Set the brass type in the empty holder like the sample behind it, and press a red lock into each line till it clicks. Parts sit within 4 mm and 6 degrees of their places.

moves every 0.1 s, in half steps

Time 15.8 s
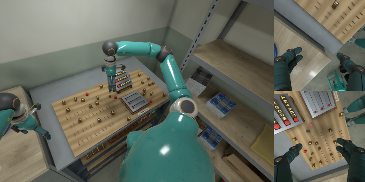C549 R478645385501600498530497405092t500445646i512554647m488554647e550597406 L406657308500600500596500471093t500556645i512446647m488446647e422601236

R495498505506502503500
R499498504
hold
hold
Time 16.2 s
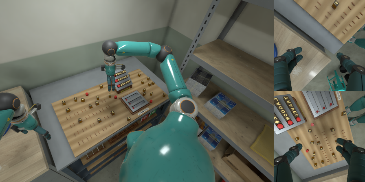C549 R478645386500600500529500404092t500445646i512554647m488554647e550596405 L406657308500600500596500471093t500556645i512446647m488446647e422601236

R502502502t500502500
R510506516500498500500t500511500i500491500m500491500
R523514536500496500500t500513500i500489500m500489500
R541524563500494500500i500489500m500489500
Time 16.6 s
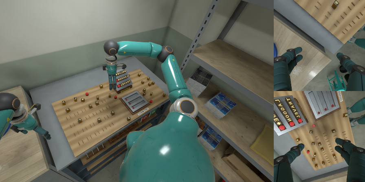C549 R480646389500600500530500405078t500453646i512548647m488548647e553597406 L406657308500600500596500471093t500556645i512446647m488446647e422601236

R556530585500494498500i500488500m500488500
R561534596500492498500t500503500i500488500m500488500
R561534596500492500500t500503500i500488500m500488500e568512508
R563534596500494500500t500506500i500488500m500488500e562506503
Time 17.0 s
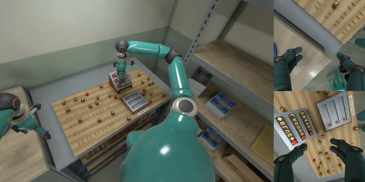C549 R492653409500600500536500407059t500458646i512535647m488535647e568601409 L406657308500600500596500471093t500556645i512446647m488446647e422602236

R563534596502494500500t500511500i500489500m500489500
R563534596502492500500t500512500i500494500m500494500
R563536596500492498500t500512500i500496500m500496500
R561534596502492498500t500503499i500496499m500496499
